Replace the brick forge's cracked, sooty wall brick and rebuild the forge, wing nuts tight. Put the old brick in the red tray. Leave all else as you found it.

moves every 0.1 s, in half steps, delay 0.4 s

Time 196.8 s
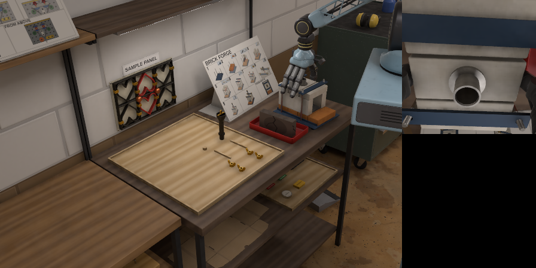C531 R600730728499600500424500435122t500424676i530604673m500569678r470595676e673598664

Rt500492500i500506496m500509500r500510495
Rt500489500i500511492m500512500r500516491
Rt500493500i500512491m500509500r500517491
Rt500498500i500508494m500504500r500516490
Rt500502500i500505496r500513491
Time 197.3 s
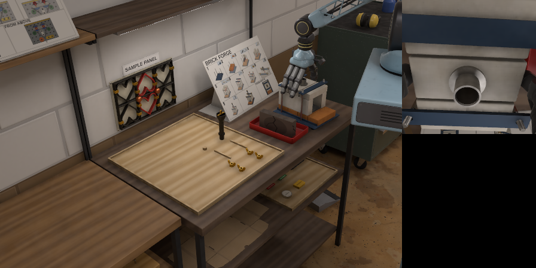C531 R600730728500600500424500435129t500421676i530607671m500573679r470595676e673598664

Ri500505496r500511491
Ri500505496r500508494
Ri500505496r500505496
Ri500505495
Ri500504496
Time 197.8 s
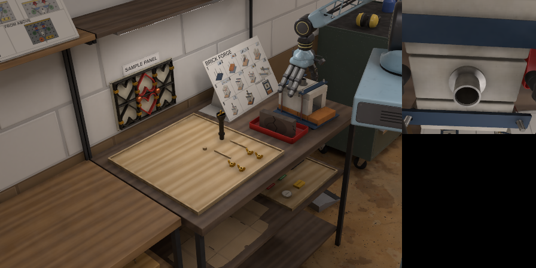C531 R600730728500600500424500434146t500414676i530616664m500583679r470618662e673598664

Ri500504496
hold
R500496500t500501500i500504496
R500482500t500505500i500504496m500496500
R499464498t500508500m500493500
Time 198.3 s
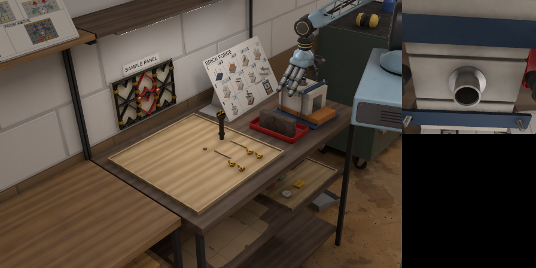C531 R600730728500600500424500435145t500415676i530620661m500583679r470625657e673598664

R501440497t500511499m500490499e509462492
R498422497t500509499m500490499e512452489
R491414489t500507500m500490500e511444487
R482418473t500505500m500490500e506442487
R465446451497500499500t500506500m500489500e500456491
R450480429497498499500t500507500m500489500e489470497
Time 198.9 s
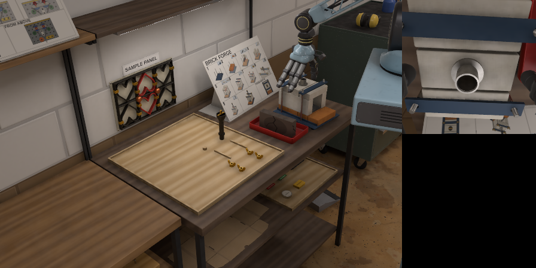C531 R600723728500600501424500435131t500422676i530620661m500576679r470625657e674592663

R442508418498496501500t500508500m500489500e479480503
R440526415t500508500m500489500e476494507
R441534416497496502500t500508500m500488499e472506511
R441538416t500508500m500488494e470510512
R442540418498498501500t500509500m500488489e464512514
